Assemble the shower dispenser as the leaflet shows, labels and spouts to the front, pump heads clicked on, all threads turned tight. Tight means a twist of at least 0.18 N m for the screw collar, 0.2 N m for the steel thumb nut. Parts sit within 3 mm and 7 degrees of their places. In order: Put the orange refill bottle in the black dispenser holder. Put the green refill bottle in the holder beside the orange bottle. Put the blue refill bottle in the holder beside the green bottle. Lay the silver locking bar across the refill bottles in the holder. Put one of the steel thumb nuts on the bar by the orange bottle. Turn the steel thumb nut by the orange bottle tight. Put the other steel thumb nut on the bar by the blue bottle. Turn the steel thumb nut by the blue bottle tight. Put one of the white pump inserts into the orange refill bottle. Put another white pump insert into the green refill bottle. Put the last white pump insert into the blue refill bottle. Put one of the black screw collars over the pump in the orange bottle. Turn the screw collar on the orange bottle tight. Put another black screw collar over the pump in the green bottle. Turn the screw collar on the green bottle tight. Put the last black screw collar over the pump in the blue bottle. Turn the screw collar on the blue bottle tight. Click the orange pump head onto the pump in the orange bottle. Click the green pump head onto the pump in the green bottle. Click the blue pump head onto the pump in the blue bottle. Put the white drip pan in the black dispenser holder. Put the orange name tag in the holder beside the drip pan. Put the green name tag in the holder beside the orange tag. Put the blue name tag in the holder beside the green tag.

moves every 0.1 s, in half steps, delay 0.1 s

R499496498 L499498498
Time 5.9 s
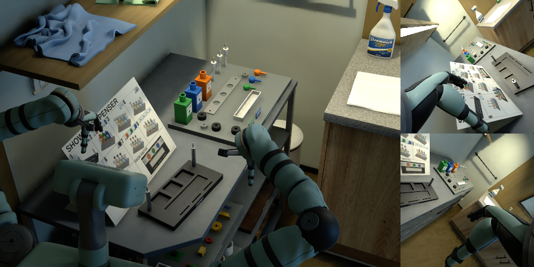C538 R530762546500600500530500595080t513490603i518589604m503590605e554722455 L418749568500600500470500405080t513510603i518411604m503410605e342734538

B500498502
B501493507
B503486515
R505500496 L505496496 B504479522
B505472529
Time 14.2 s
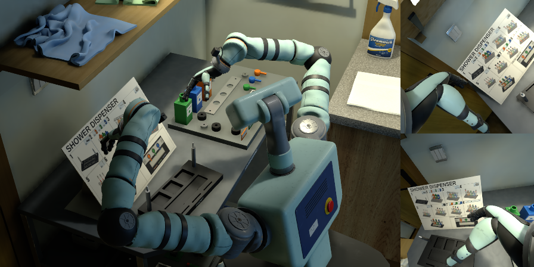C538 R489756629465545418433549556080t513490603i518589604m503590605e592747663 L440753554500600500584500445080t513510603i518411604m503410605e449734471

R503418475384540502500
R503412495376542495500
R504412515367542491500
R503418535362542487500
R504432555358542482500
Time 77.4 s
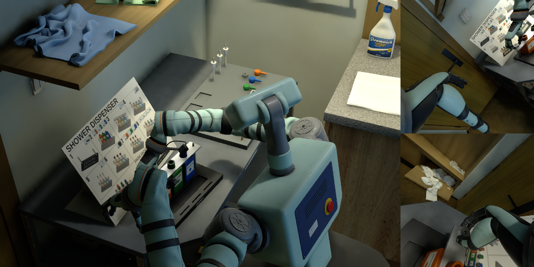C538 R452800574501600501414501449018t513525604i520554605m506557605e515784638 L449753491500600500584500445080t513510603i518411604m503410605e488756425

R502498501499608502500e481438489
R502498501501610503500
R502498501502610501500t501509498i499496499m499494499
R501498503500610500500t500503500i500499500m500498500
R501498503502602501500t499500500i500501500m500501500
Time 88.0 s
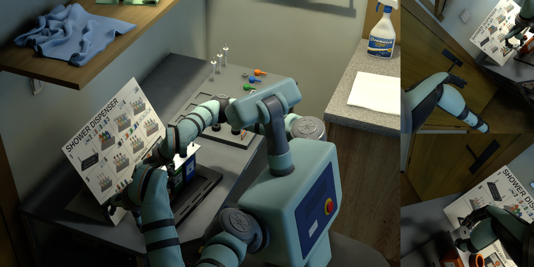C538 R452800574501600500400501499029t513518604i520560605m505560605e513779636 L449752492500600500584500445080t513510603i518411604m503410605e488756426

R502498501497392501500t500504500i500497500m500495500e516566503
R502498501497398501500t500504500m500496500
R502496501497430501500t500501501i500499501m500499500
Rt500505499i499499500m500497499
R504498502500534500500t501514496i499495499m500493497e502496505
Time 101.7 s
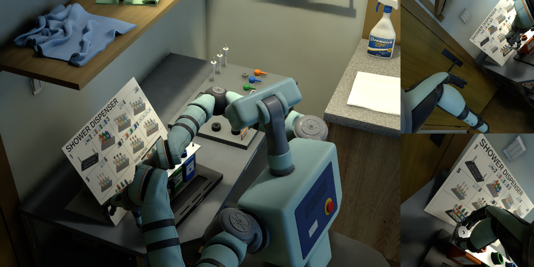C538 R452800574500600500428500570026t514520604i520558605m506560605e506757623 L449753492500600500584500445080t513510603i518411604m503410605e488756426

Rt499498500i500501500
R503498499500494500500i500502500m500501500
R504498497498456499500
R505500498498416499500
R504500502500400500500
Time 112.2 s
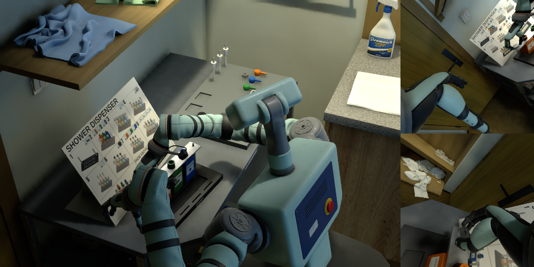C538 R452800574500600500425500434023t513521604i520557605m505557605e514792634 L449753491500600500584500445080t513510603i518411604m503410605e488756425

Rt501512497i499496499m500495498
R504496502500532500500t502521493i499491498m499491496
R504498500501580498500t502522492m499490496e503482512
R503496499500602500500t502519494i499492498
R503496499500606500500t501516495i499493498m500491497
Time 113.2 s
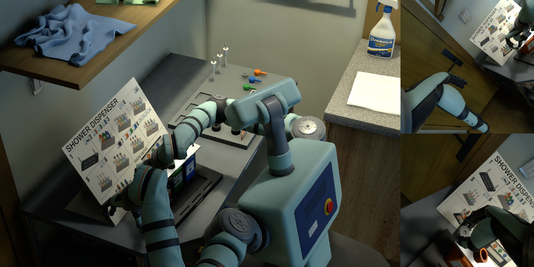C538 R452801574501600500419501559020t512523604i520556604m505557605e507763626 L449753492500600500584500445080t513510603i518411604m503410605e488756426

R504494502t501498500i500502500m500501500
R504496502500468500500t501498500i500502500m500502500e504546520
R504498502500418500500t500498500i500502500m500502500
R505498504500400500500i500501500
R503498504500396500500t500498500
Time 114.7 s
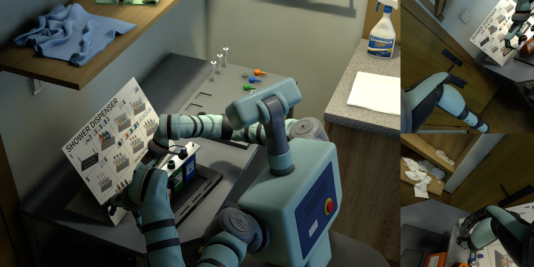C538 R452801574501600500410501457019t512524604i520555605m506555604e514791635 L449752492500600500584500445080t513510603i518411604m503410605e488756426

R503496499502606501500t503512497m499495499
R503496499502604501500t503509498i500497499m499496499
R503496499502604501500t501503499i499499499m500499499e467404453
R502496501501600503500t500499500i499500500m501500500
R502496501501570503500t500498500i499501500m501501500
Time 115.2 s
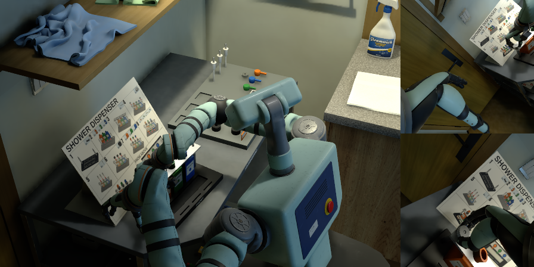C538 R452801574500600500419501559020t510523604i520556605m506556605e507764626 L449753492500600500584500445080t513510603i518411604m503410605e488756426

R502496501500536500500t501498500i500502500m500502500
R504496502500514500500t501498500i500503500m500502500
Ri500502500m500502500
Rm500501500
R503496499
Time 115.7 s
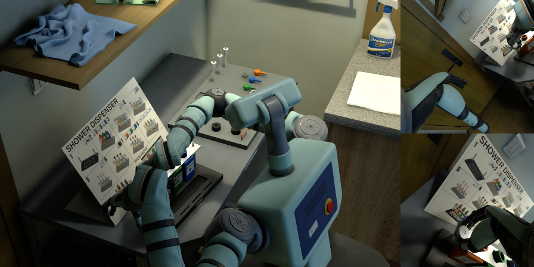C538 R452801574500600500430500572026t511520604i519559605m506559605e506758622 L449753492500600500584500445080t513510603i518411604m503410605e488756426

hold
Rt501499500i500501500m500501500
R504496502500492500500t501498500
R504496502500456500500e508560533
R504496502500416500500t501499500i500501500
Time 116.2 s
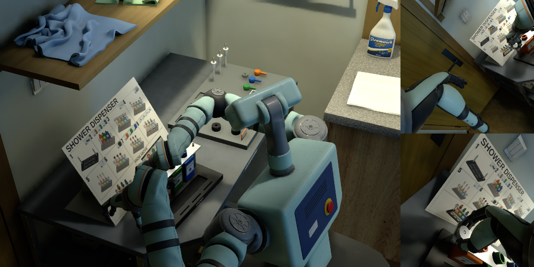C538 R452800574500600500420500560028t512519604i519560605m506560605e507763625 L449753491500600500584500445080t513510603i518411604m503410605e488756426

R503498504500398500500
R503498504500396500500
R502498501499396502500e529596523
R503498499499394502500t500502500i501499500m500498500
R502498501500394500500t500504500i501496500m500496500e514556498
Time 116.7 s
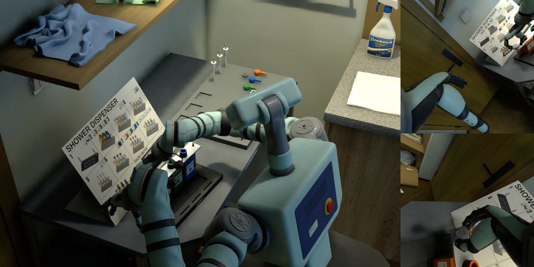C538 R452800574501600501406501467028t512519604i520560605m506560605e514789635 L449753492500600500584500445080t513510603i518411604m503410605e488756426

R502496501498402499500
R504498502497432501500t500500501i500499500m499500500
Rt501506499i499499500m499498499
R503498499500532500500t501515496i499495499m499494498
R503496499500580500500t502522493i499490498m500490497e501484512
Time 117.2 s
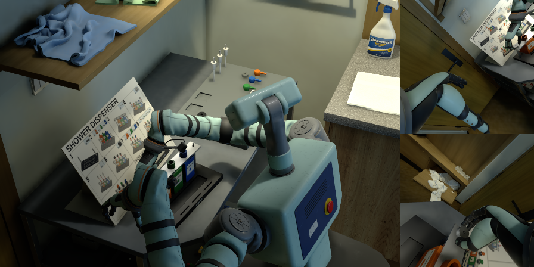C538 R452801574501600500425501433020t513523604i520556605m505555604e514793634 L449753492500600500584500445080t513510603i518411604m503410605e488756426

R503496499502600501500t502520494i499492498
R501496498502606501500t502517494e484448497
R501496498499606502500t502514496i499495499m500493498
R503496499499606502500t502509498i499497500m500495499
R502496501502604501500t501503500i500499500m500498500
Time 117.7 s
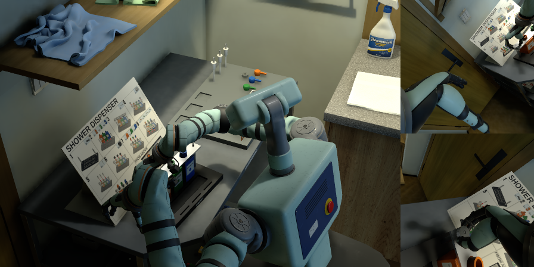C538 R452801574501600499401501515018t511524604i520555605m506555605e511782633 L449752492500600500584500445080t513510603i518411604m503410605e488756426

R502496501502598501500t501500500i500500499m500500499
R502496501502570501500t501499500i500501500m500501500
Rt501499500i500502500m500502500
R504496502500470500500t500498500i500503500m500502500e506546520
R504496502500420500500i500503500m500502500
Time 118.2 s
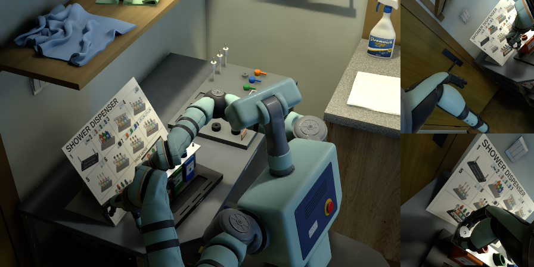C538 R452801574501600500420501560023t512522604i520557605m506558605e507764626 L449753491500600500584500445080t513510603i518411604m503410605e488756426

R505496503500398500500i500502500
R503498504499394502500t500498500i500502500
R502498501499394502500m500501500e530598521
R502498501499396502500t501503500i500498500m500498500
R502498501499396502500t501504499i500499500m500499500
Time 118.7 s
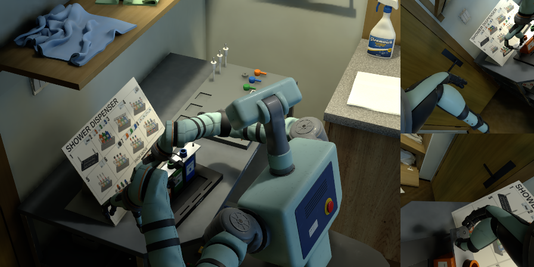C538 R452801574501600500406501467027t512520604i520559605m506559605e514790634 L449753492500600500584500445080t513510603i518411604m503410605e488756425

R504496502499402502500t502514496i499495499m499494498e502534487
R504496502499432502500t502524491i499490497m499490496
Rt502525491i499489497m499489496
R500496500500530500500t501523492i499492498
R500496500501580498500i499492498e503482512
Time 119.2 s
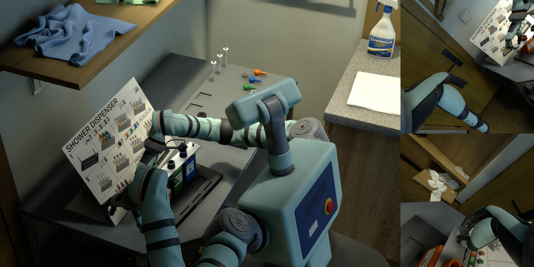C538 R452800574500600500426500433018t514525604i520555604m505556604e514794633 L449752492500600500584500445080t513510603i518411604m503410605e488756426

R500498500500602500500t500520493i499494499m500492498
R501498498499606502500t500516495i499495499m501494498
R500498500502606501500t500513496i499497499m501495498
R500498500502606501500t500508498i499498500m500497499e468416469
R500498500501608503500t500503499i500499500m499498500
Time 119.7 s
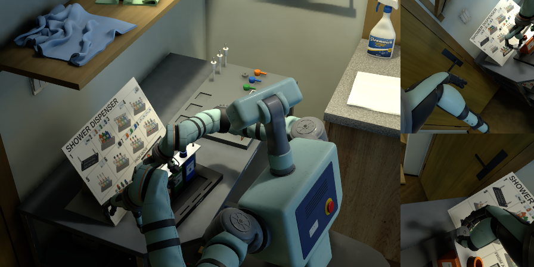C538 R452801574501600500403501524019t513525604i520555605m505557604e510777631 L449753491500600500584500445080t513510603i518411604m503410605e488756426

R501498503501602503500t501500500i501500500m499500500
R503496504502570501500t501499500i500501500m500501500
R503496504502534501500t501499500i500502500
R503496504500514500500t501498500i500503500m500502500
Rm500502500
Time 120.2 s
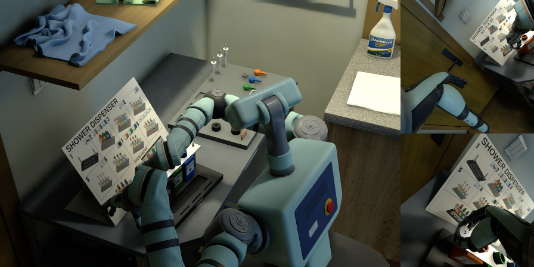C538 R452801574501600500430501571024t513521604i520558605m505558605e506759622 L449753492500600500584500445080t513510603i518411604m503410605e488756426

Ri500501500m500501500
Ri500499500
hold
hold
R503496499500454500500e508564530
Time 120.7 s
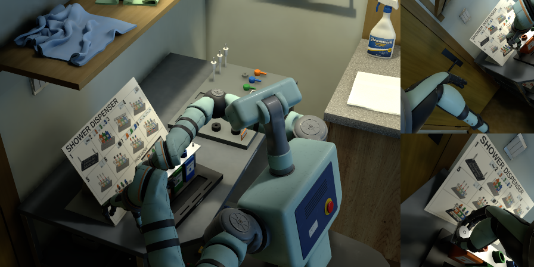C538 R452801574501600500430501571025t513521604i521558605m505560605e506759622 L449753491500600500584500445080t513510603i518411604m503410605e488756426

R503496499500410500500
R505498504499398502500t500498500i500501500
R505498504499396502500i499502500m500501500
R504498502499394502500t500498500e528594520
R502498501499394502500t500502500i500498500m501498500
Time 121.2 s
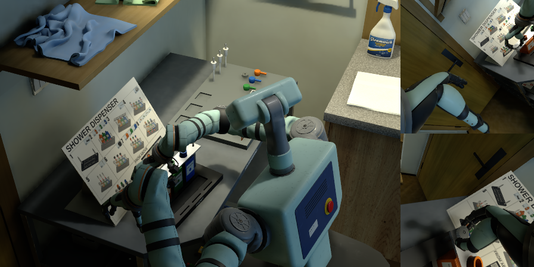C538 R452800574501600500401501486028t513519604i520559605m505560605e512787633 L449752492500600500584500445080t513510603i518411604m503410605e488756426

R502498501499396502500t500504500m501496500e513554495
R502496501497402501500i500497500
R502496501497432501500t500507499
R502498501t501517496i499494499m499494498
R502498501502532501500t501519494i499493498m499493497e501498503
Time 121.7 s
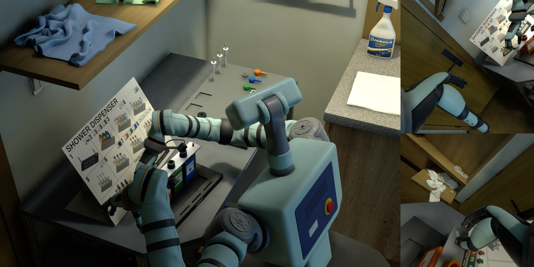C538 R452800574500600499433500425020t513523604i520556605m505556605e514794632 L449753492500600500584500445080t513510603i518411604m503410605e488756426

R503498499503580499500t501517494m500495497
R503498499500600500500t501516495i499493498m500495498e496468509
R501498498500604500500t502514496m500495499
R501496498500606500500t502513497i499494499m500495499
R501496498501606503500t502509498i499496499m500497499
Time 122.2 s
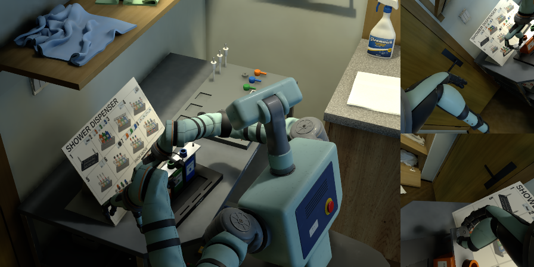C538 R452801574502600500400502494018t512524604i520555605m505555604e513787634 L449752492500600500584500445080t513510603i518411604m503410605e488756425

R500498500502606501500t501503499i500499499m500499499
R502498501502598501500t501500500i500501500m500501500e471398446
R502496501501568503500t501499500i500502500m500501500
R502496501502528501500t501499500i500502500m500502500
R504496502500470500500t501499500i500503500m500502500
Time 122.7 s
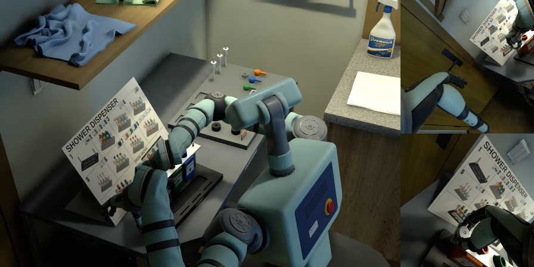C538 R452801574501600500426501567023t511521604i520557604m505557604e506762623 L449753491500600500584500445080t513510603i518411604m503410605e488756426

R504496502500422500500i500502501m500502500e518604544
R505496504500400500500i500501500
R503498504499396502500t500499500
R502498501499396502500t500498500i500501500
R503498499499396502500t501500500i500499501m500499501e523570507
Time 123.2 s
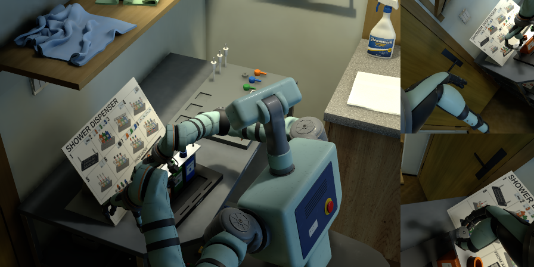C538 R452800574501600500401501486026t512520604i520559605m505559604e512787633 L449752492500600500584500445080t513510603i518411604m503410605e488756426

R502498501499396502500t501500500i500497501m500497501
R504498502499402502500i500499500m500499501e502534487
R504496502499432502500t501508499i499497499m500498499
Rt500501500i500499500m500499500
R502496501500530500500t500504500i500498500m500498500
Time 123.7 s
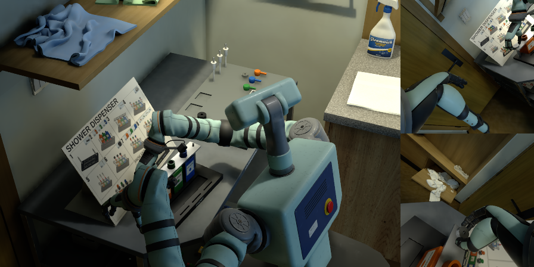C538 R452800574500600500433500425022t513521604i520556605m505557605e514795632 L449753492500600500584500445080t513510603i518411604m503410605e488756426

R503498499500580500500t500511497i500495499m500495499e503484512
R503498499502600501500t501517495i499492498m500492497
R503496499502604501500t502513496i499494498m500494497e486450498
R502496501500604500500t502511497m500493498
R502496501499604502500t502507498i499496499m500496499
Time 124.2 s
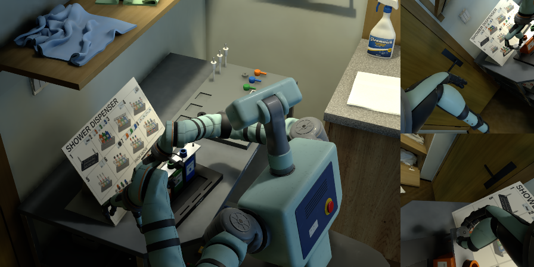C538 R452801574501600500400501504019t512523604i520554605m505555605e511784632 L449752492500600500584500445080t513510603i518411604m503410605e488756425

R503496499499604502500t501503500i500499500m500499500
R502496501500598500500t500500499i500501500m500501500
R502494501502568501500t500499500i500502500m500501500
R503494499502536501500t500499500i500502500m500502500
R504496502500514500500t501498500i500503500m500502500
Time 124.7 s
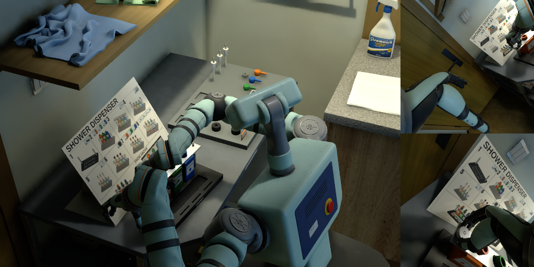C538 R452801574500600500428500569023t511521604i520556605m506558605e506761623 L449753491500600500584500445080t513510603i518411604m503410605e488755426

R504496502m500502500
hold
Ri500501500
Ri500502500m500501500
Rt500499501
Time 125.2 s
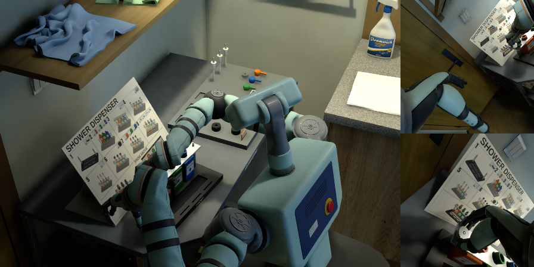C538 R452801574500600500429500570027t512520604i520559605m506560605e506760622 L449753492500600500584500445080t513510603i518411604m503410605e488756425

R504498500500492500500e499520506
R504498500498454499500e508570530
R504498502498414499500
R505496504499396502500t501499500
R505498504499392502500e533614529
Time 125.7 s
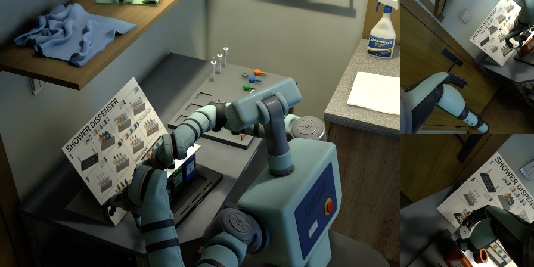C538 R452801574501600500403501523029t512518605i520560605m506560605e510779631 L449753492500600500584500445080t513510603i518411604m503410605e488756426

R504498502499392502500
R502498501499398502500
R500496500499438502500
R502496501499480502500
hold
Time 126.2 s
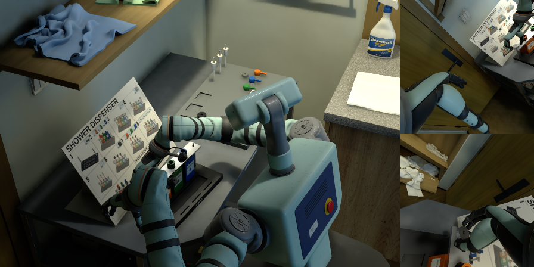C538 R452801574500600500410500456030t513518605i520560605m506560605e514793633 L449753492500600500584500445080t513510603i518411604m503410605e488756425

Rt500504500i500498500m500497500
R503498499500500500500t500506500i500496500m500495500
Rm500495500
Rt500505500i500496500m500496500
Rt500500499i500496501m500497500
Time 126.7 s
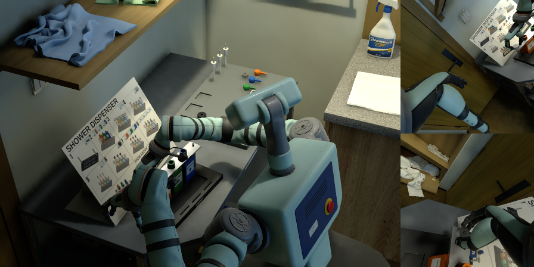C538 R452801574500600500410500456022t513522605i520556605m506556606e514793633 L449753492500600500584500445080t513510603i518411604m503410605e488756425

Rt501512497i499496499m500495498
R504496502500504500500t502523492i498492497m499490495
R504496502500522500500t502526490i498491496m499488494e497498496
R502496501500544500500t502522491i499492497m499489495
R502496501500554500500t501522492i499491497
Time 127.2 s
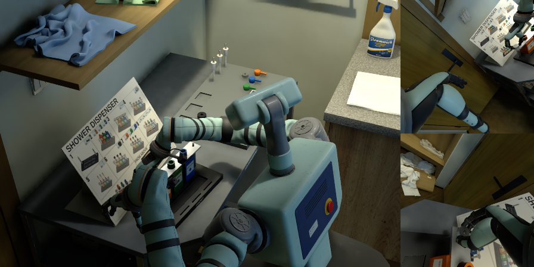C538 R452801574501600500404501472017t513525604i519554604m505555605e514791633 L449752492500600500584500445080t513510603i518411604m503410605e488756425

R502496501499554502500t501521493i499492498
R502496501502554501500m500489496
R501496503502552501500t502519493i499493498e484464488
R503496504500532500500t503517494i499494498m500490496
Rt503516495i499496499m499491497
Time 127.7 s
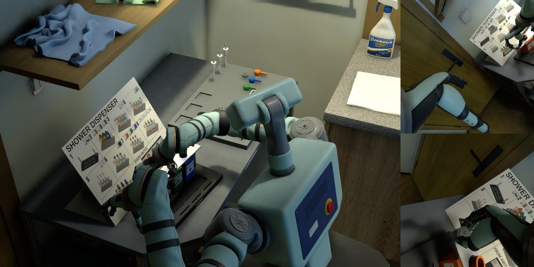C538 R452801574500600500401500516017t511524604i520553605m506555605e510782631 L449753491500600500584500445080t513510603i518411604m503410605e488756426

R503496504500502500500t503514496
Ri499497499
Rt503514496m500492497
R503496504500504500500t503513497
R503496504500522500500t503514496
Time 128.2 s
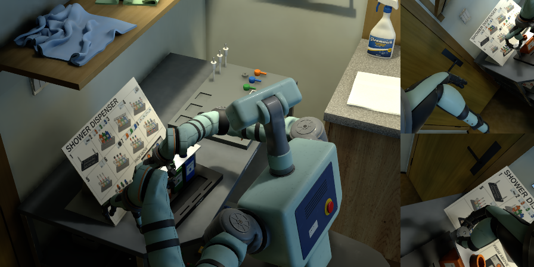C538 R452801574500600500402500518018t512524604i520554605m506555605e510782631 L449753491500600500584500445080t513510603i518411604m503410605e488756426

R504496502500544500500
R504496502500554500500
R504496502500550500500
R504496502500532500500t505515496i499496499m499490496
hold
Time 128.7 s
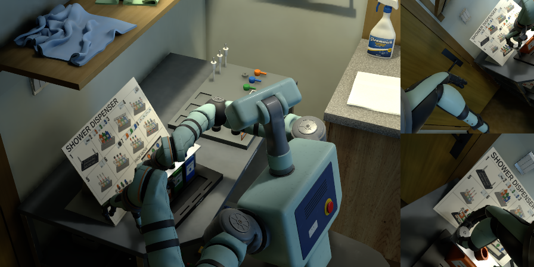C538 R452801574500600500416500555018t510524604i520554605m506556605e507768627 L449753491500600500584500445080t513510603i518411604m503410605e488756426

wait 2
Rt505511497i499497499m499492497
Rt502504499i500499499m499497499
Rt500499500i500501500m500501500
Rt500499500i500501500m500501500
Rt500499500i500502500m500502500
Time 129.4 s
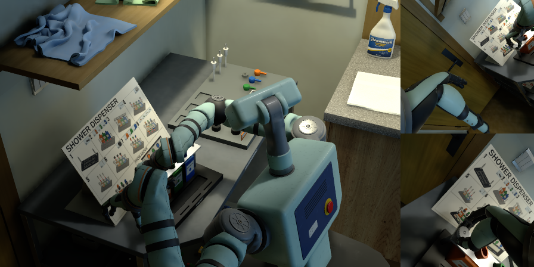C538 R452801574500600500417500555021t510522604i520555605m506557606e507768626 L449753492500600500584500445080t513510603i518411604m503410605e488756426

Rt500498500i500502500m500502500
Rt500496500i500504500m500504500
hold
Rt501497500i500502500m500502500
Rt502499500
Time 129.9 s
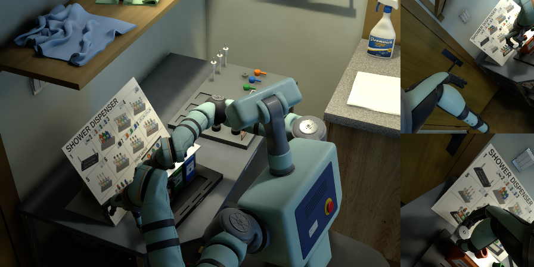C538 R452801574500600500417500555030t511518604i520560605m506561606e507768626 L449753492500600500584500445080t513510603i518411604m503410605e488756426

Rm499499499
Rt502500500
Ri500501501
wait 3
Re502476501
Re505454503
Re505458503
